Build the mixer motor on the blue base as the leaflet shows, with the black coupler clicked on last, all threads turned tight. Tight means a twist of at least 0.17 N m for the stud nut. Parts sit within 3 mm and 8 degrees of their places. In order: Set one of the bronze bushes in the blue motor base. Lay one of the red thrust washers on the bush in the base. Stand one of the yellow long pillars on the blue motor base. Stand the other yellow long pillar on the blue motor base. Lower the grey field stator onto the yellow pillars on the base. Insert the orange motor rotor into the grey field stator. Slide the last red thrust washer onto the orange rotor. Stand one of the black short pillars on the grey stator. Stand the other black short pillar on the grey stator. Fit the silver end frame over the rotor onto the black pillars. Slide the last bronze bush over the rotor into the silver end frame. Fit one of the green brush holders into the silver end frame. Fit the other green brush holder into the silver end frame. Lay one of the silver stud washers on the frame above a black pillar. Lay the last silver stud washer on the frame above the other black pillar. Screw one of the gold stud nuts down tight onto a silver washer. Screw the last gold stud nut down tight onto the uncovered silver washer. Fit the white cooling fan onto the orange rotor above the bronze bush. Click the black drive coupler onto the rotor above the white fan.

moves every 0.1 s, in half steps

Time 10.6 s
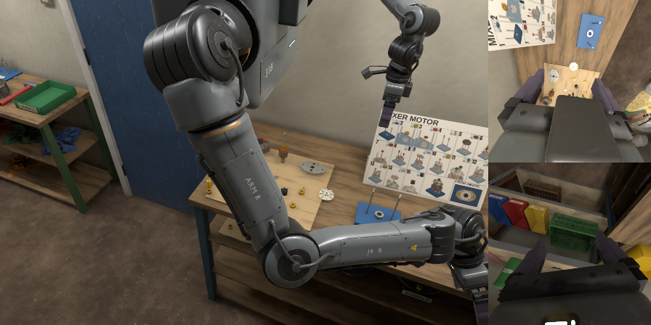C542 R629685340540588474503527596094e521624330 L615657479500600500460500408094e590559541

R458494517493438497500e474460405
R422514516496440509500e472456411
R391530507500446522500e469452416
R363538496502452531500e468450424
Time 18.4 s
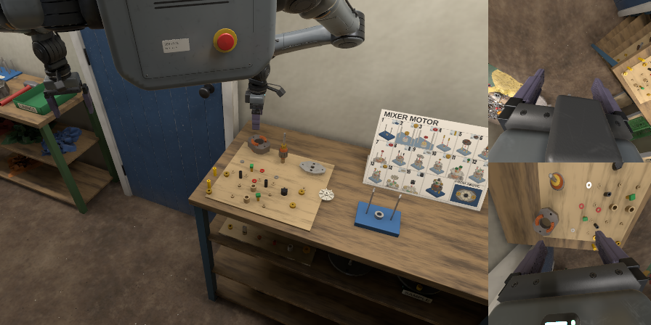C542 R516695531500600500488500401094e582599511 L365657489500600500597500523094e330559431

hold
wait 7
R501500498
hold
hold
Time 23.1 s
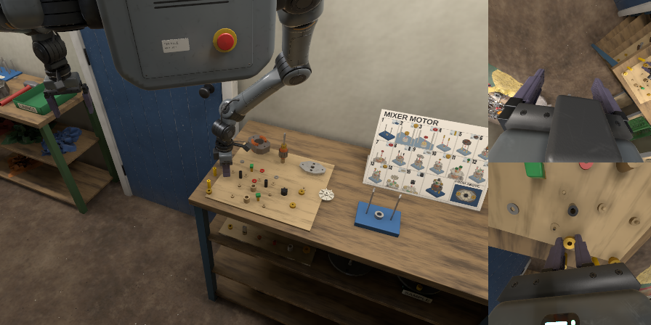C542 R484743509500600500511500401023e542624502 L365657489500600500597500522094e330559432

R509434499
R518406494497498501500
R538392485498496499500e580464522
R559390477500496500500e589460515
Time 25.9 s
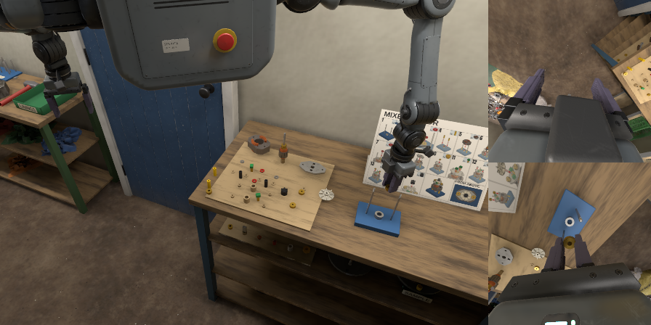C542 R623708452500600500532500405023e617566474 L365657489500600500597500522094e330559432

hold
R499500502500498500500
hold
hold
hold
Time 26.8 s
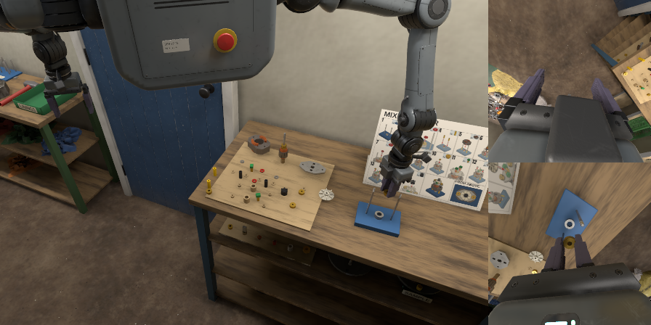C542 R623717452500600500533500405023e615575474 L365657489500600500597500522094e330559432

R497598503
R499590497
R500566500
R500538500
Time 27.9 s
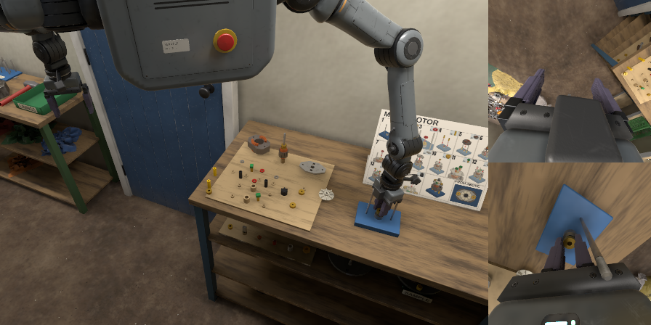C542 R623738452500600500533500406023e606597471 L365657489500600500597500522094e330559432

R503500499
hold
R501502498
R498504499
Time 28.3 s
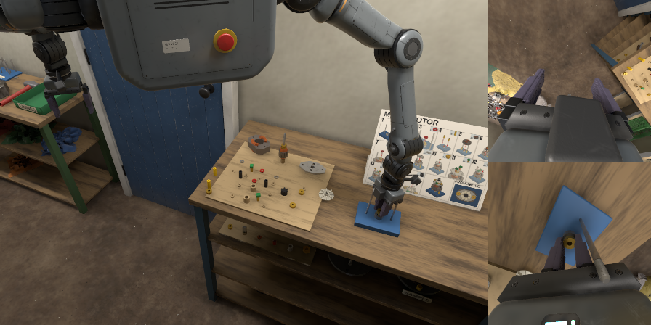C542 R623738452500600500533500406023e606597471 L365657489500600500597500522094e330559432

R498506499
R498506499
R498504499
hold
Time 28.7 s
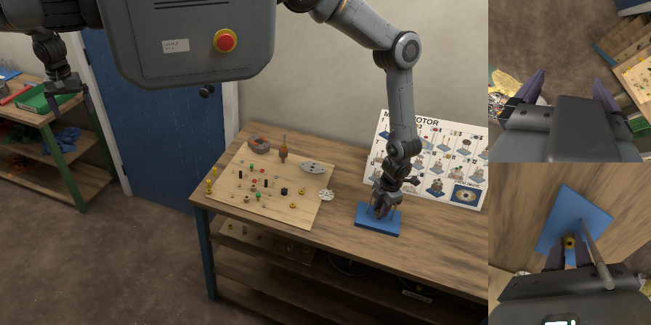C542 R623739452500600500533500406023e606598471 L365657489500600500597500522094e330559432

hold
R500500500500500500510
R500500500500500500507
hold
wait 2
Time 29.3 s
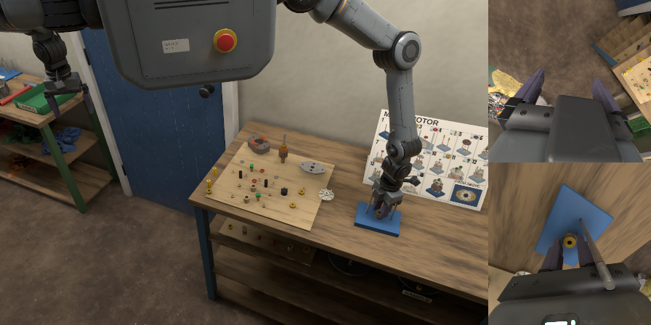C542 R623739452500600500533500406030e606599471 L365657489500600500597500522094e330559432

hold
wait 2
R500492500
R502484501500500500483
R502488501
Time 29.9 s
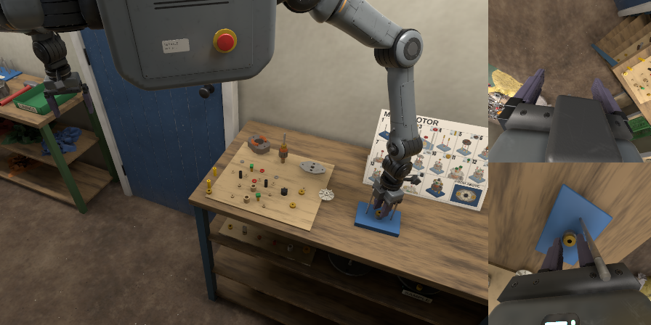C542 R623738452500600500533500406030e607597471 L365657489500600500597500522094e330559432

hold
hold
hold
hold
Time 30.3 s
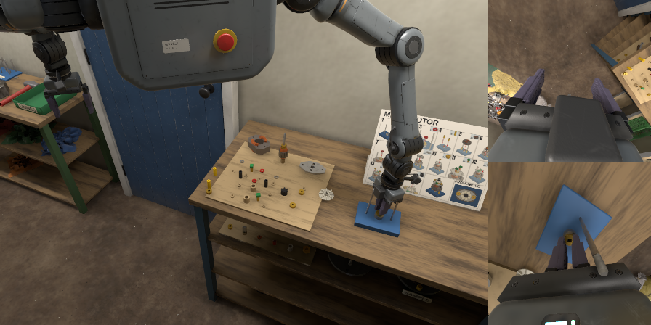C542 R623737452500600500533500406013e607596471 L365657489500600500597500522094e330559432

hold
R498506499
R498514499
R496518500
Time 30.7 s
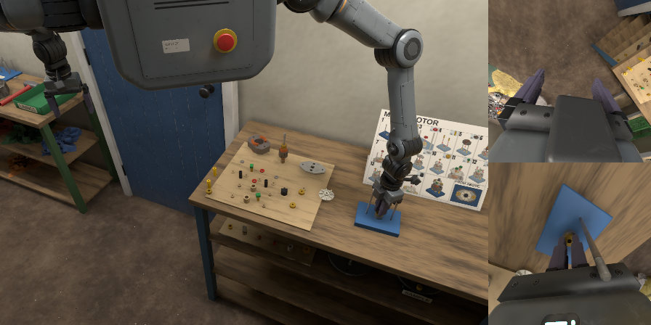C542 R623739452500600500533500406013e606598471 L365657489500600500597500522094e330559432

R496518500
R493522501
R493528501
hold
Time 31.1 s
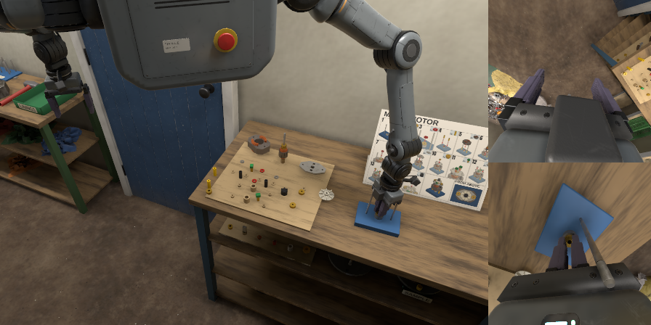C542 R623739452500600500533500406013e606598471 L365657489500600500597500522094e330559432

hold
hold
R495520502
R497510501
R500500500
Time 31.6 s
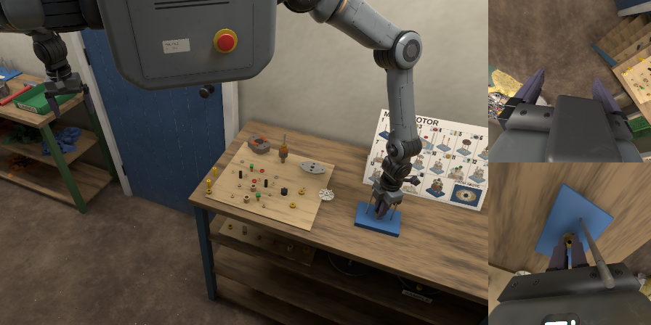C542 R623739452500600500533500406013e606598471 L365657489500600500597500522094e330560432

R503492499500502500519
R503490499
hold
hold
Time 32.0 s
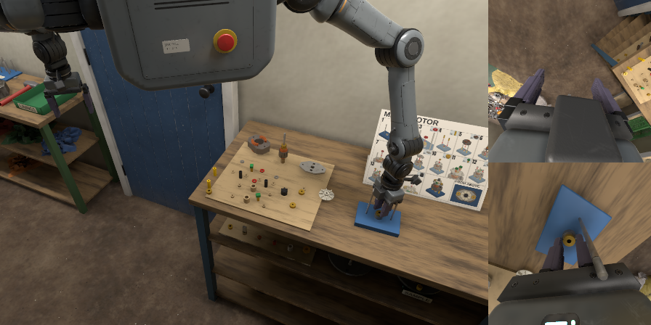C542 R623738452500600500532500405032e607597471 L365657489500600500597500522094e330559431

hold
hold
R500486500
R500464500
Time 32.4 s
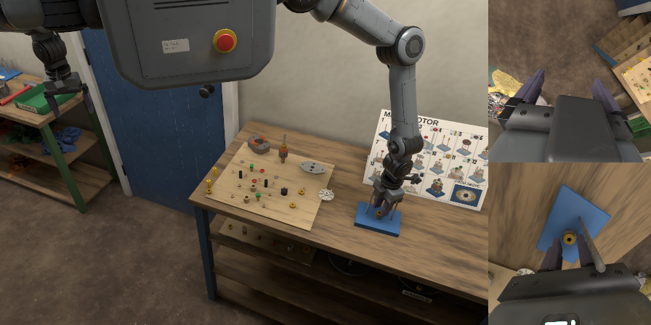C542 R623735452500600500532500405032e607595471 L365657489500600500597500522094e330559432

R502432501
R502406501
R499390502
R491394505
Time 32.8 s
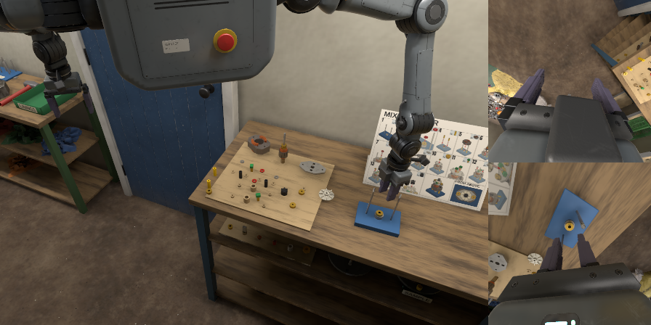C542 R623714452500600500532500405032e615575474 L365657489500600500597500522094e330559432

R466424521
R439456538
R411484554
R395496567500502500500
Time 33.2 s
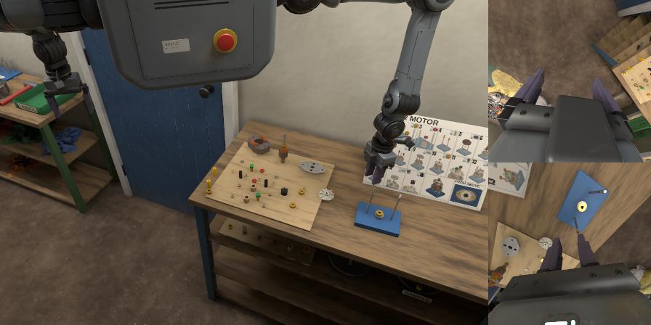C542 R608705462500600500532500405032e618562475 L365657489500600500597500522094e330559432

R386502572
R386502572
R385502570
R384504572500502500500
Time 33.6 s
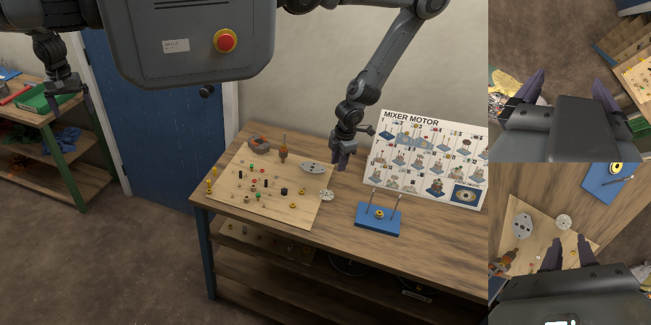C542 R582706478500600500531500405032e617566478 L365657489500600500597500522094e330559432

R386508572e479552537
R386510572500502500500
R386514572
R388518569
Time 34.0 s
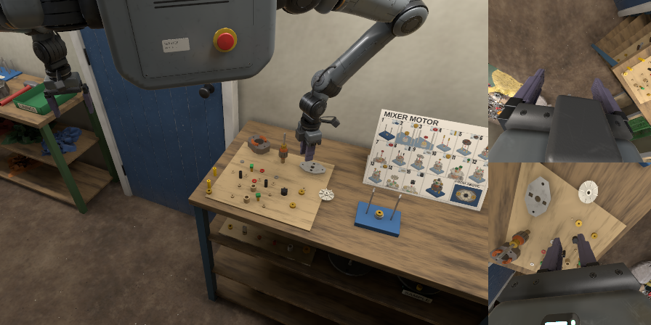C542 R557708494500600500530500405032e610579487 L365657489500600500597500522094e330559432

R389522571500502500500
R390526569
R395536565500502500500e420572558
R404548560
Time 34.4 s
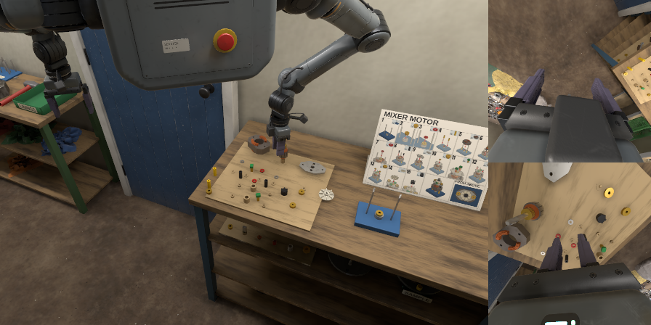C542 R533716510500600501529501404032e595596499 L365657489500600500597500522094e330559432

R425566547
R445584534
R466590519
R480584511
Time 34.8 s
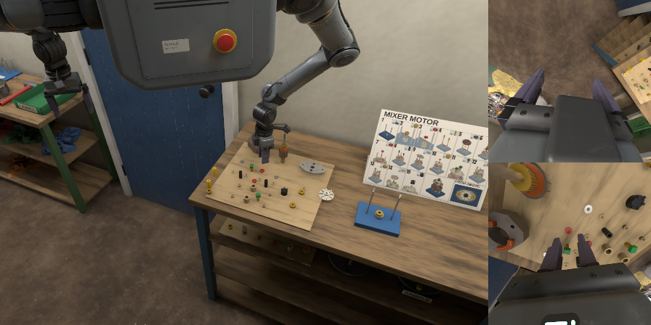C542 R522734517500600500528500404032e577610504 L365657489500600500597500522094e330559432

R493566506500502500500
R499544502
R501520503
hold
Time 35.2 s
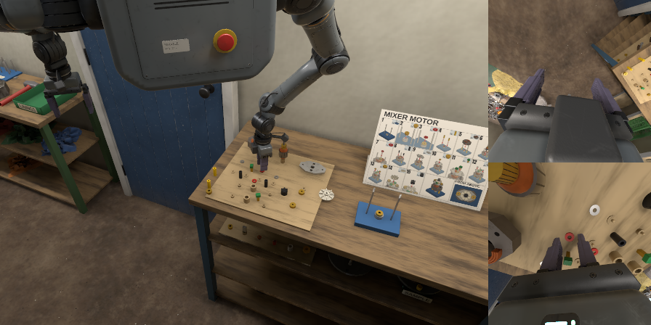C542 R521742517500600500528500404032e570616503 L365657489500600500597500522094e330559432

hold
hold
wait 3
R500514500
R501526498
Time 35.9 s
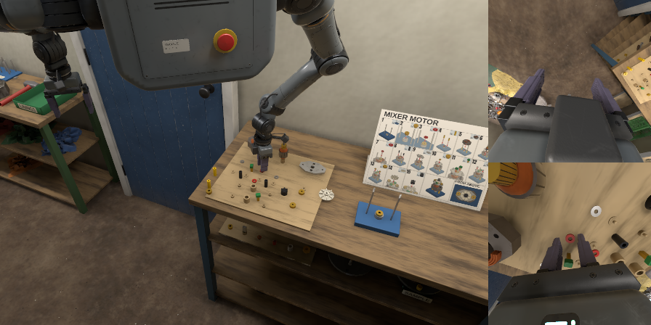C542 R521744517500600500528500404032e569616503 L365657489500600500597500522094e330559432

R499528497
R498522499499502502482
R499512502
R500504500500498500500
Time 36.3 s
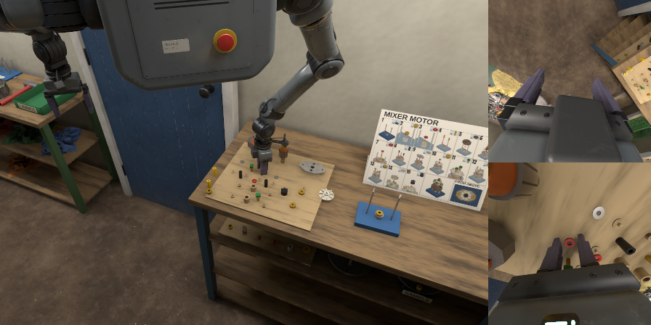C542 R521748517500600500527500404032e566618502 L365657489500600500597500522094e330559432

hold
hold
hold
hold
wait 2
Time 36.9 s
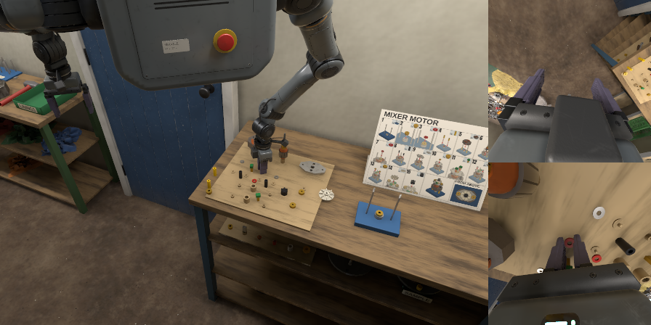C542 R521748517500600500528500404019e566618502 L365657489500600500597500522094e330559432

R500486500
R503466499e524480510
R516440493e547464511
R530422484e570452503
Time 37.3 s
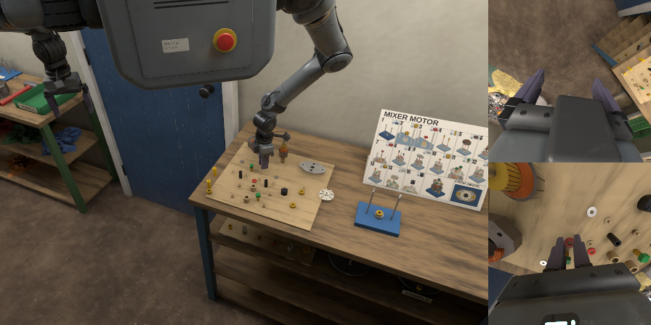C542 R523738516500600500528500404019e572614503 L365657489500600500597500522094e330559432

R557418465500498500500e588442491
R579422450
R591424442
R593428441
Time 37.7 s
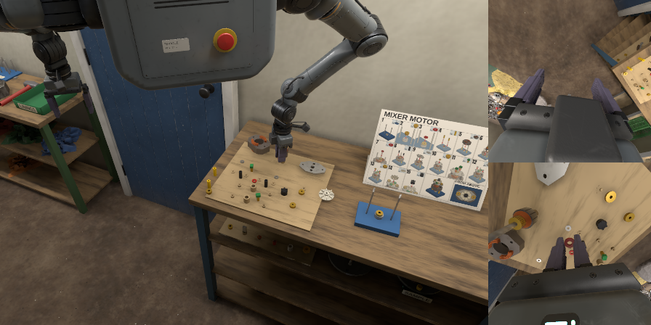C542 R540720505500600500529500404019e593599498 L365657489500600500597500522094e330559432

R596434440500498500500
R599440437
R602448436
R605456435500498500500
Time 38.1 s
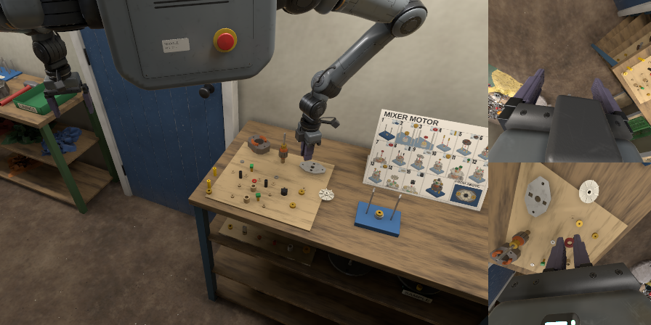C542 R563707491500600500530500404019e610580487 L365657489500600500597500522094e330559432

R605464433
R608472432
R608482432500498500500
R610488431
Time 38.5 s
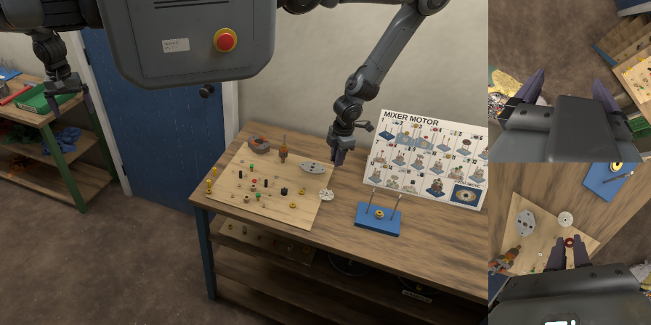C542 R586702475500600500531500405019e617563478 L365657489500600500597500522094e330559432

R610494431
R610498431500498500500
R610500433
R605502435
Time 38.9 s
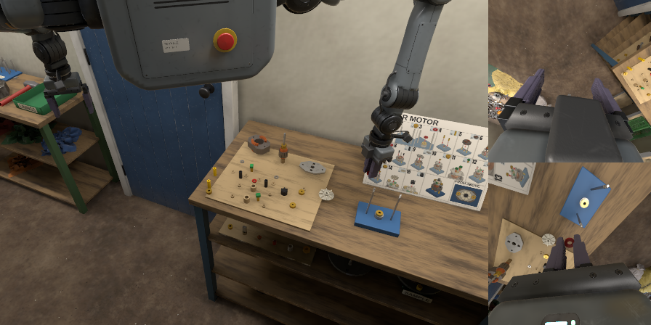C542 R611701460500600500532500405019e618557474 L365657489500600500597500522094e330559432

R585514444
R562528459
R535534478
R515532491500498500500
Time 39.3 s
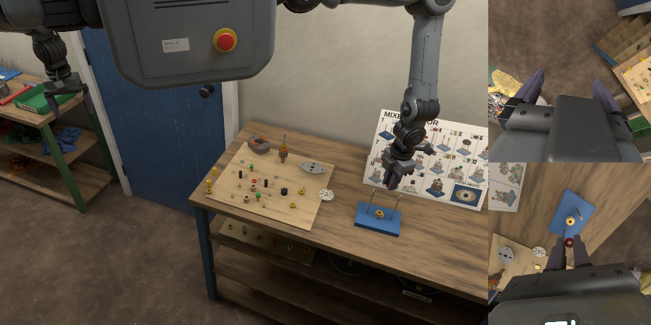C542 R623707452500600500532500405019e618565474 L365657489500600500597500522094e330559432

R503520497
hold
hold
hold
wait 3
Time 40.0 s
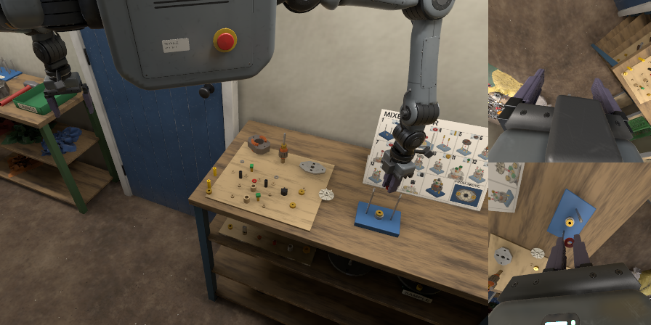C542 R623709452500600500533500406019e617567474 L365657489500600500597500522094e330559432

R500516500
R499534502
R497562501e482566506
R500586500
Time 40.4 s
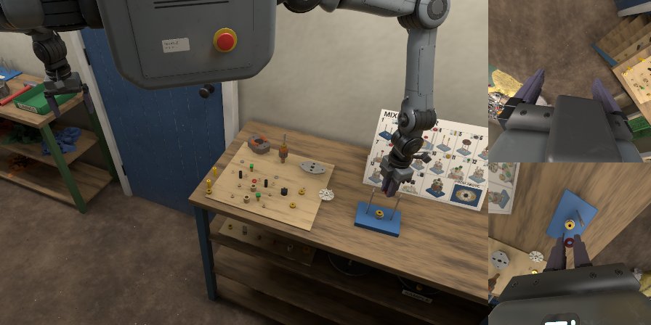C542 R623717452499600500533500405019e615575474 L365657489500600500597500522094e330559432

R497598501
R499592497
R499568497
R500544500
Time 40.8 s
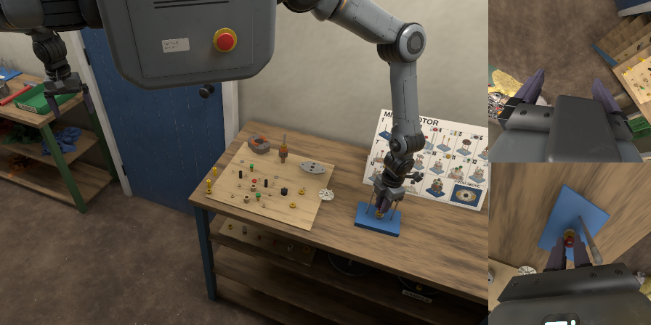C542 R623736452499600500533500406019e607595472 L365657489500600500597500522094e330559432

R502522501
R502510501
hold
hold
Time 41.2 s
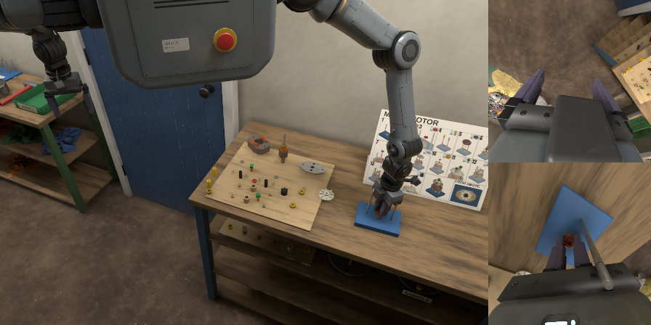C542 R623739452500600500533500406019e605598471 L365657489500600500597500522094e330559432

hold
R500502500500500500510
hold
hold
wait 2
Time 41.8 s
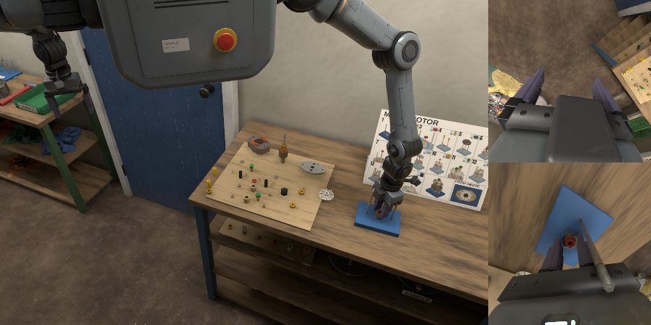C542 R623739452499600500533500406029e605599471 L365657489500600500597500522094e330559432

hold
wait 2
R499484502
R499464502
R502434501
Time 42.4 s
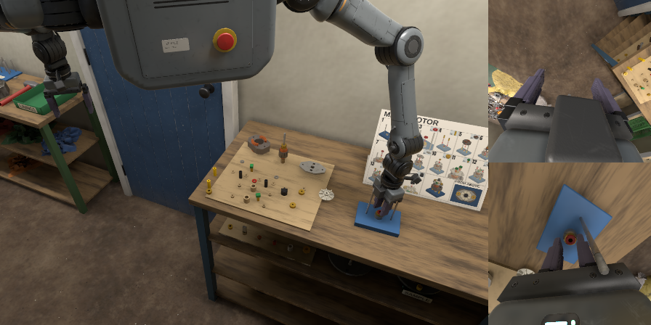C542 R623736452500600500533500406029e608595472 L365657489500600500597500522094e330559432

R501408498
R502390501
R493388501499498502497
R469416507501492503497
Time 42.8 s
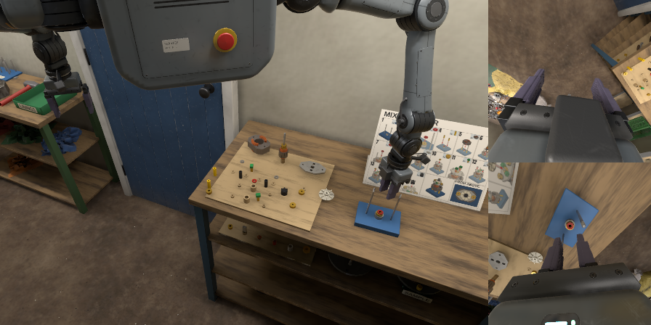C542 R623713452500600500533500406029e616571474 L365657489500600500597500522094e330559432

R443448511504482502500
R408478519506472502500
R384494524507464503500
R371500525509460504500
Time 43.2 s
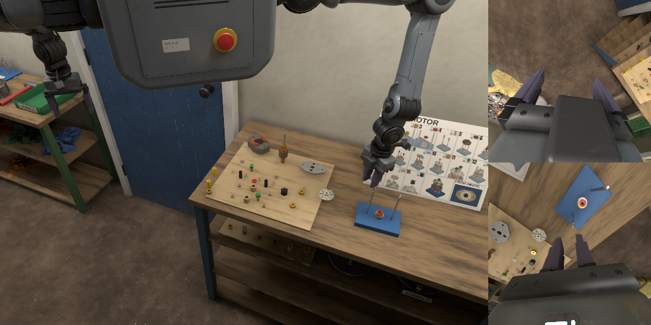C542 R604706456498600504552504414026e618564475 L365657489500600500597500522094e330559432

R370500527510458502500
R369502529510458502500
R368502528508458501500e486548518
R368500526509460499500
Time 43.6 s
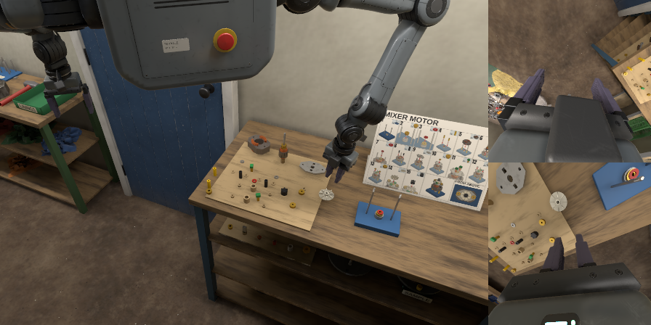C542 R575706462495599509576510436026e615572477 L365657489500600500597500522094e330559432

R369500529511460500500
R371500525511458500500
R369500529512458498500
R369500529512460496500
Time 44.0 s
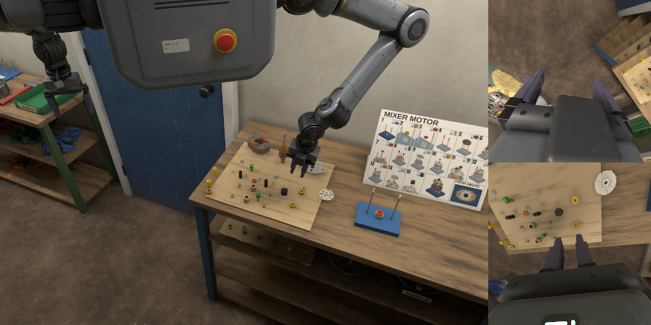C542 R545706469492598516592513464026e609588481 L365657489500600500597500522094e330559432

R368500526512460496500e442582530
R368500526510460496500e430580534
R369500529512460496500e423576535
R370504527513458495500
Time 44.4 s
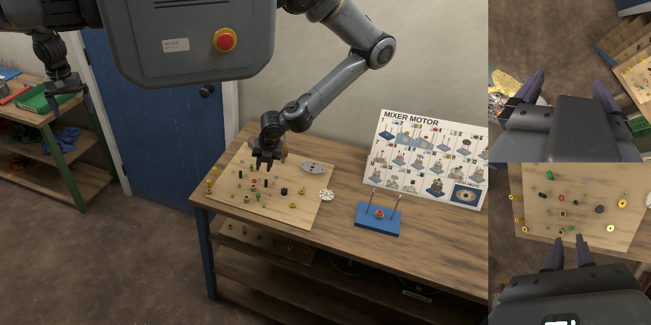C542 R516705475489597522599512496026e594606488 L365657489500600500597500522094e330559432

R373506526513458495500
R370510527513460495500
R375518526512462492500
R391530524511466494500
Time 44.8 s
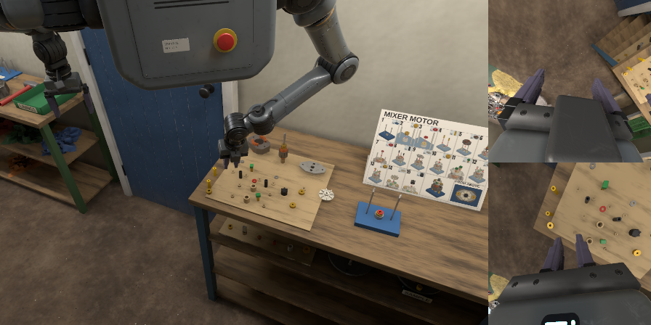C542 R487708481487595528596505528026e572620494 L365657489500600500597500522094e330559432

R415546523509472495500
R439568527506480496500
R456584528503488497500
R473588528502494501500
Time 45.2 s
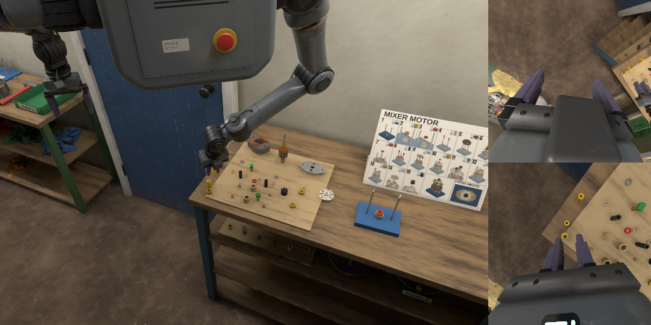C542 R472723487486594530590500543026e556627492 L365657489500600500597500522094e330559432

R481580525
R490560520500500500500
R493538512
R498518506
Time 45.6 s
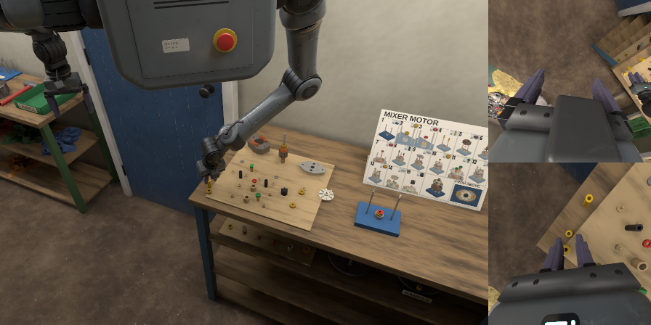C542 R469737492485594531590500544026e548630490 L365657489500600500597500522094e330559432

hold
hold
hold
R500500500
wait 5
R498514504
